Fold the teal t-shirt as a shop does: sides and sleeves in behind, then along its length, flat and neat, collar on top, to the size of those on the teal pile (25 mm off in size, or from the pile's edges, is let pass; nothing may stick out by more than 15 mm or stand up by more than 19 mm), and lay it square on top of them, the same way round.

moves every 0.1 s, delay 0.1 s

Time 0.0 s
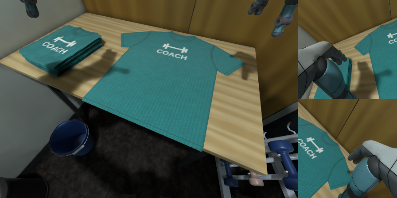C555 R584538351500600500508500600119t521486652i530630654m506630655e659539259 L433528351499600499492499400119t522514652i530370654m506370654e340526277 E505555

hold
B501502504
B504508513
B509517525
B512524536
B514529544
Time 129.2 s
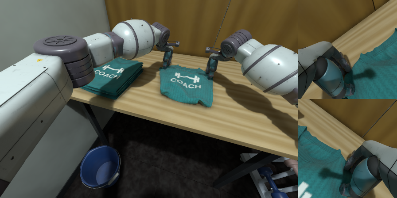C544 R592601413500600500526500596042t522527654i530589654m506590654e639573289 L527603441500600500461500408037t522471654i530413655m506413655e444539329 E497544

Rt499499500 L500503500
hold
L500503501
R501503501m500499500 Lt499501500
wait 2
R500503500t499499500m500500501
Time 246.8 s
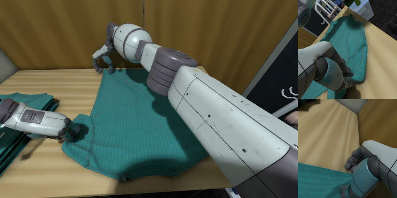C544 R427601424500600502402500519050t521522653i530593655m506593655e514546328 L426599305499598521400501492000t522455654i530437655m506440654e327537211 E497544

Ri500495500m500494500
Rt500505500i500495500m500494499
R500503501500500501500t500506500i500495500m500494500
Ri500495500m500495500
R500504501t500505500i500495500m500495500
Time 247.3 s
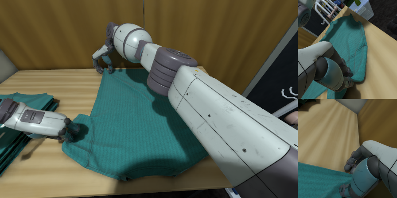C544 R427601424500600501402500519038t521526654i530585655m506583655e514546328 L426599305499598521400501492000t522455654i530437655m506440654e327537211 E497544

Rt500506500i500495500m500494500
Rt500507500i500495500m500495500
R500503501t500507500i500495500m500495500
Rt500502500i500495500m500494500
Ri500495500m500495500
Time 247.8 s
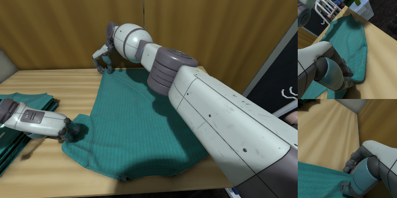C544 R428601424500600502402500519025t521530654i530577655m506575655e514546328 L426599305499598521400501492000t522455654i530437655m506440654e327537211 E497544

R499504500t500500499i500495500m500494500
Ri500495500m500494500
Ri500494500m500494500
R500503501i500494500m500494500
Ri500494499m500494499
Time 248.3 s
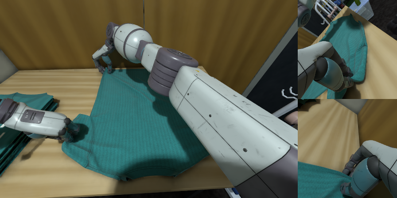C544 R427601423500600502402499519017t521529653i530569655m506565655e514547328 L426599305499598521400501492000t522455654i530437655m506440654e327537211 E497544

Ri500494499m500495499
R500504501i500495500
Ri500496500
Rt501506500i500499499
R500503501t501514498i500495497m500497499
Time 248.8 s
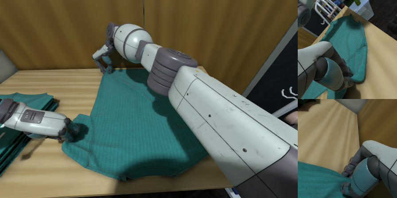C544 R427601424500600502402500519010t521530653i530561654m506561654e514547328 L426599305499598521400501492000t522455654i530437655m506440654e327537211 E497544

Rt502520496i499492496m501495498
Rt502519496i499491497m501495498
Rt502516496
R500504500t502517496i500491497
Rt502518495i500490496
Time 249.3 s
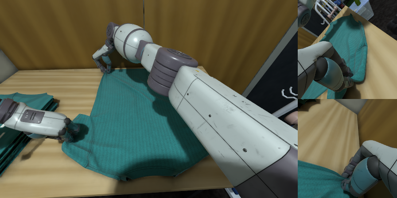C544 R427601424500600502402499519001t521537653i529559653m506559654e514547328 L426599305499598521400501492000t522455654i530437655m506440654e327537211 E497544

hold
hold
R500502501 L501496501
R500500500 L502491501
R501498500 L503488501499500500500
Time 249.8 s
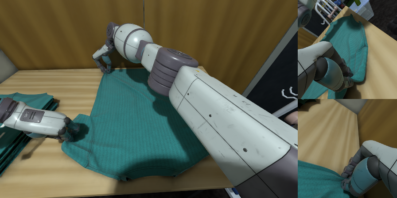C544 R428601423500600502402499519001t522538653i530559653m506559654e515547328 L427597305500598521400501492000t522455654i530437655m506440654e327537211 E497544

R502495500501501500500 L505487500
R502493500 L506486500499500500500
R503493500 L507484501499500500500
R503492501501500500500 L508484501498500500500
R503492501 L509484502498500500500
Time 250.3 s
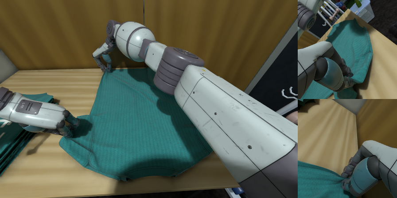C544 R429598424500600503402499520001t522538653i530559653m506559654e520547329 L430589306500598519400501492000t522455654i530437655m506440654e327538216 E497544

R505492500501500501500e514496505 L511484502498500500500
R506492500502500501500e518497506 L513484502497500500500
R507491501502500500500 L515483502497500500500
R508492500502500500500 L518483503497500500500
R509491500503500500500 L520483503496500500500
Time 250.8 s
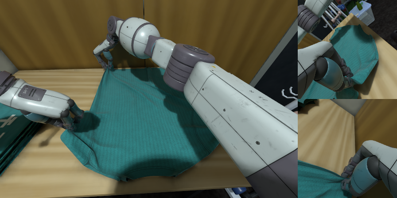C544 R432593424500600507402498520001t522538653i530559653m506559654e528545332 L438580307499599514400501491000t522455654i530437655m506440654e328540227 E497544

R510492501503500501500 L522484503496500500500
R511493501503500501500 L524487504496500500500
R513494501503500500500 L525490504495500500500e509502536
R513495500504500500500 L526492504495500499500e511503536
R514495500505500501500 L527494504494500499500e513505537
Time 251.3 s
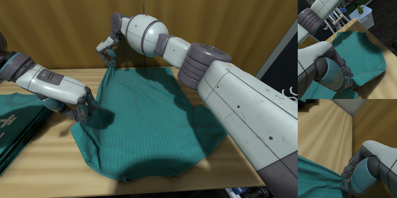C544 R438589424499599513402496520001t522538653i530559653m506559654e540545333 L451573308500600505400500491000t522455654i530437655m506440654e333542246 E497544

R516496500506500501500 L528496504493501500500e516504540
R517496501506499500500 L529496505494501500500
R517499501505499500500 L529498505494500499500
R515499501505500501500 L529499505494500499500
R514501501505500500500 L528502505494500500500
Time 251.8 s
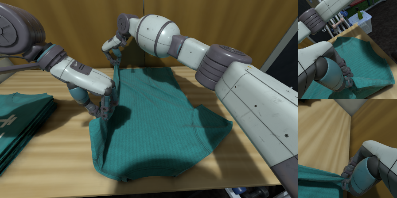C544 R447587425498597524402494519001t522538653i530559653m506559654e555547334 L467572310501600493400500492000t522455654i530437655m506440654e343545267 E497544

R514503500504500500500e520500499 L528505504494500500500
R513504500504500500500 L527509503495500499500
R513504501504500500500 L526511503495500499500
R512506500504500500500 L524513503495500499500
R512506500504500501500 L523514504495500499500e516506519
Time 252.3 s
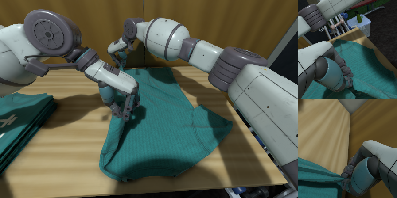C544 R454590426499595532402492518001t522538653i530559653m506559654e565549333 L481577312501598482400499492000t522455654i530437655m506440654e353550282 E497544

R511506500503500501500 L521514503495500500500
R510506501503500500500 L519514503496500500500
R508505501504500500500 L517516502497499499500
R507506500504500500500 L516517501497499499500
R506506500503500500500 L514516502497500500500
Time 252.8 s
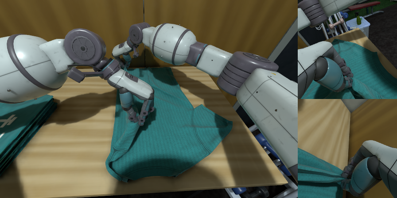C544 R459593426498592539402490518001t522538653i530559653m506559654e572552332 L492585313502597475400499491000t521455654i530437655m506440654e361555290 E497544

R507506501503500500500 L513516503497500500500
R507507501503500500500 L511516502497500499500
R505507500503500500500 L510515501497500499500
R504506499503500500500m500495497 L508513501497500500500
R504506500503500500500 L506512501497500500500
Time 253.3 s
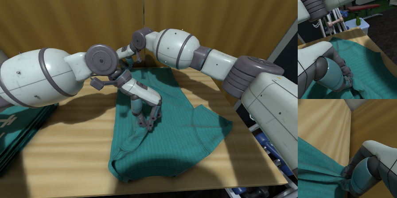C544 R462596427498590544402489517001t522538653i530559653m506559654e577554331 L498593314502595469400499492000t521455654i530437655m506440654e366561294 E497544

R504506501503500501500 L505511501498500500500e504503503
R503505500503499501500e506501499 L504509502498500500500
R502503500 L502505501
hold
R500501500
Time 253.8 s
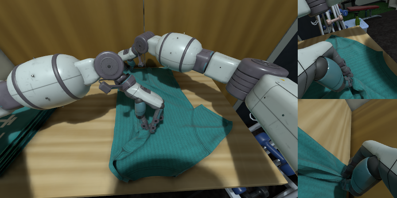C544 R463598427497588547402488516001t522538653i530559654m506559654e579555330 L499597314502594466400499492000t521455654i530437655m506440654e367562295 E497544

hold
hold
Rt501515496i499494498m500499499 L501501500t502481494i499511496m500501499
R501500500t500503499i499510502m500513501 L501503500t501497497i500495500m499487501
Rt500490500i500527502m500530503 L501503500t500516499i500478501m499472501
R501500501t500484501i500531501m500533502 L501502500t500523500i500472500m500470501
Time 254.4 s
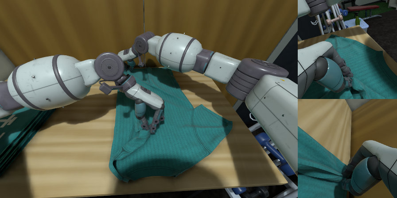C544 R464598427497588547402488516013t522538652i530570655m506573655e579555330 L500598314502594466400499492007t521457653i530431657m506427655e368563295 E497544

R502500501t500485501i500523499m500520499 Lt500522500i500475498
R503499500i500511499 Lt500510500i500487498
R503499500
R504499500
R506500500 L500499500
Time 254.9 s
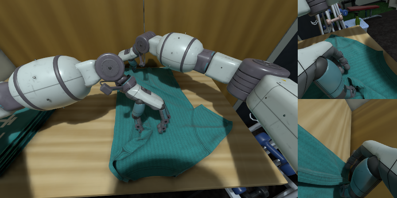C544 R465598427497588547402488516050t521523653i530593655m506593654e580555330 L500598314502594466400499492050t521477653i530407654m506407655e368563295 E497544

R507500500 L500497500
R509499500 L500496500
R510498500 L500496500
R512498501 L500495500
R513498501 L500493500
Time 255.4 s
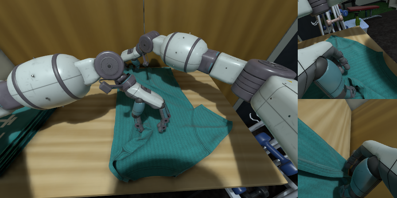C544 R470597427497588547402488516050t521523653i530593655m506593654e585555328 L500596314502594466400499492050t521477653i530407654m506407655e368562295 E497544

R515497501 L500491500
R516496500 L499489500
R517493500 L498487500
R518490499e514492497 L497485500
R519486496 L495482499
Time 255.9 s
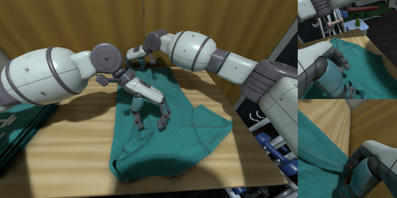C544 R479594427497588547402488516050t521523653i530593655m506593654e592554326 L499590314502594466400499492050t521477653i530407654m506407655e367559295 E497544

R521483495 L493480499
R520479492 L491479499
R521477491 L489478500e493486497
R520476489 L488480500
R518479488 L488483499
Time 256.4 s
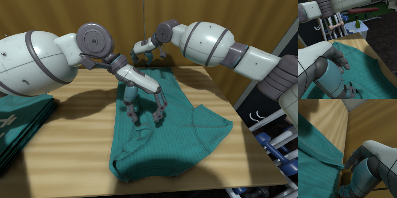C544 R490582423497588547402488516050t521523653i530593655m506593654e603549323 L494578314502594466400499492050t521477653i530407654m506407655e364553294 E497544

R510486493 L492491499
R503496498 L497497500
R500501501499501499500
hold
R500500500500500500500
